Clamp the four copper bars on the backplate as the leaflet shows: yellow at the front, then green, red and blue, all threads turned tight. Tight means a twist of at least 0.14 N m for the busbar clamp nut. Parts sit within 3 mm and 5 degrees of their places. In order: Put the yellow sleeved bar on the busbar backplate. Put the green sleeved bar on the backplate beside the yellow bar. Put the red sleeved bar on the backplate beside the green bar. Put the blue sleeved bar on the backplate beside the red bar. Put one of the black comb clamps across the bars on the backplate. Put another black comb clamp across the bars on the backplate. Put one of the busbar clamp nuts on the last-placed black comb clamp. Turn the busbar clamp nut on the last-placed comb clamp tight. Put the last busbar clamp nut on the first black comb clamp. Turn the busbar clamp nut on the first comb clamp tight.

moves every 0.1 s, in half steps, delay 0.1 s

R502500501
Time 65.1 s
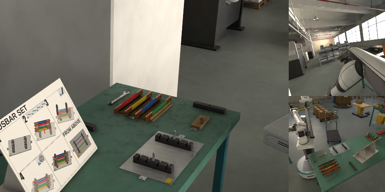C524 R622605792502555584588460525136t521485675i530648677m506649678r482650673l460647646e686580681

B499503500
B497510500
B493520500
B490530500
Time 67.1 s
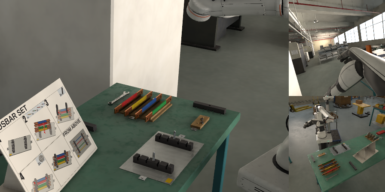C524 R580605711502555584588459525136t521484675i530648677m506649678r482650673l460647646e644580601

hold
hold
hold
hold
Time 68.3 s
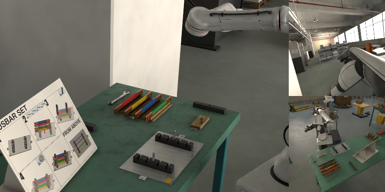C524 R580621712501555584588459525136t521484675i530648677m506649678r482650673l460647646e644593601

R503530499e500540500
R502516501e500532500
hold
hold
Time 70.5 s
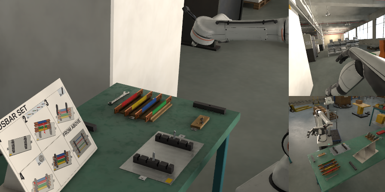C524 R569636714479566572574463556106t522502677i533628678m509631678r486557594l470556585e650600597

R435560521476440490500t500512500i500487500m500488500
R431560521477440488500t500510500i500488500m500488500
R429562520480438486500t500510500i500488500m500488500
R431560521481438484500t500510500i500488500m500488500
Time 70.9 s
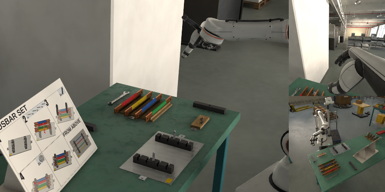C524 R554649717461579548544470585081t522514677i533614678m509618678r486557594l470556585e651600596

R438554520486446484500t500510500i500488500m500488500
R449540517493458487500t500510500i500488500m500488500
R461532511497466489500t500510500i500488500m500488500
R465528511496468491500t500510500i500488500m500488500
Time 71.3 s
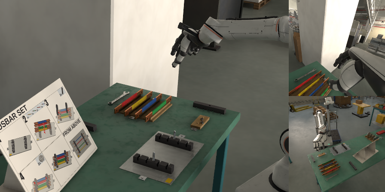C524 R540661720459588524506476597053t522526677i533598678m509602678r486557594l470556585e644599600

R464530513497470489500t500511500i500488500m500488500
R461530514497470487500t500511500i500494500m500488500
R462532512499470488500t500512500i500495500m500495500
R462530512498470490500i500499500
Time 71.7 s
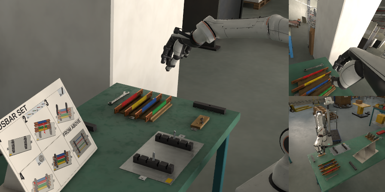C524 R532668722463592512481480596026t522539677i534586678m509587678r486557594l470556585e637600608

R462532512499470488500t500507498i499494499m500496499r500500498l500500499
R461532510501470489500t500502500i500499500m500498500r499500500l501500500
R462532508501470489500t500504499i500498499m500498499
R461532510502470487500t501514496i499495498m500495497r500500497l500500498
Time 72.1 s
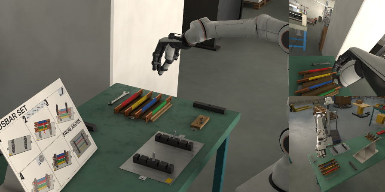C524 R524676723471596504458484589015t522547676i533582678m509584678r486557593l470556584e630602617

R453540512503464486500t500502500i500501500m501500500r500499500l500499500
R438552511506454483500t500504499i500499500m500497500r500500499l500500499
R430558514507448481500t500508498i500496499m500495499r500501496l501501497
R432556510509450482500t499496502i501503501m500502501r500500501l500500501
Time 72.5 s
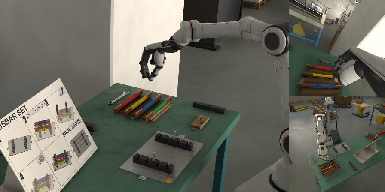C524 R510688726486599499427490567003t522556674i533580677m509580676r486557591l470556583e615610632

R444548508511458488500t499493502
R460534504508470493500r500500503l500500502
R475520505506480496500l501500501
R488508501
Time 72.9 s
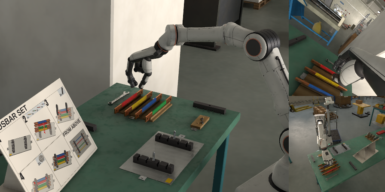C524 R501696727494600502412494548014t521549676i534584678m509584678r486557593l469555584e607616639

R498500499
hold
hold
hold
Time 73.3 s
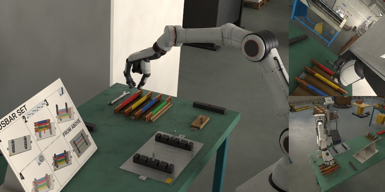C524 R500697728494600503411493546014t521549676i534584678m509584678r486557593l470555585e606618640

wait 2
R503496499
R504496497
hold
R503498499
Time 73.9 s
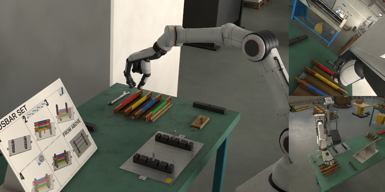C524 R501696727494600503411493546014t521549676i534584678m509584678r486557593l470555585e606617640

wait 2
R507512499
R510530498498500499500
R514544498
R514548498
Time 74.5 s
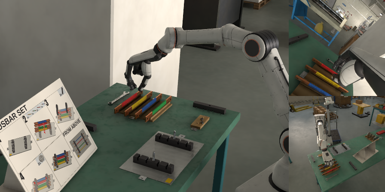C524 R502701727494600503411494546014t521549676i534584678m509584678r486557593l470555585e606618641

R515548497501500498500
R513544497
R508536497500502500500
R505528498
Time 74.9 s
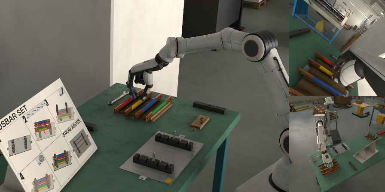C524 R505712727495600503411494546014t521549676i534584678m509584678r486557593l470555585e606618642

R503514499500500500500
hold
hold
hold
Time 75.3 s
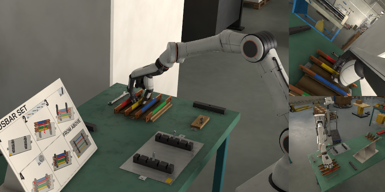C524 R505715727495600503412494546014t521549676i534584678m509584678r486557593l470555585e606619642

hold
Rt500504500i500495500m500495500
Ri500494500
Rt500504501i500494500m500495500
Rt500504501i500494500m500495500
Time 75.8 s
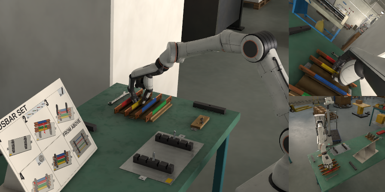C524 R505715727495600503412494546006t521553677i534579678m509580678r486557593l470555585e606619642

Rt500504500i500494500m500499500
Rt500506499i499498499
Rt501507498i498496498m499496498l500500499
Rt501513495i498492496m499492496r500500496l500500497
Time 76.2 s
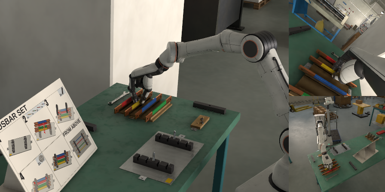C524 R505714727495600503412494547002t521555677i534578679m509580679r486557593l470555585e606619642

Rt502519493i497488496m499489495l501500496
Rm499489495r500500496l501501496
Rt502517494i497488496r500500496l501501496
Rr500500496l501501496
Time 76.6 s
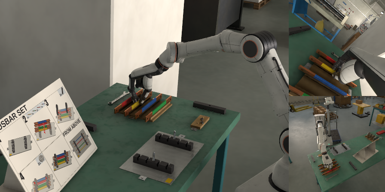C524 R504715727495600503412494547000t521557676i534577679m509579678r486557589l470556580e606619642

Rr500501496
Rr500501496l500501497
hold
R505494498r499501496l500501497
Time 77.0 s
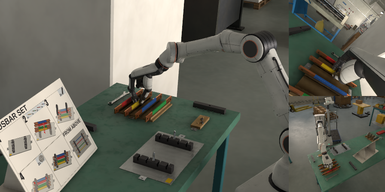C524 R504715727495600503412494547000t521557676i534577679m509579678r486558584l470557576e606619642

R504482500
R504466500r499501497l500501498
R502448501
R501440498m500492496r500502499l500501499
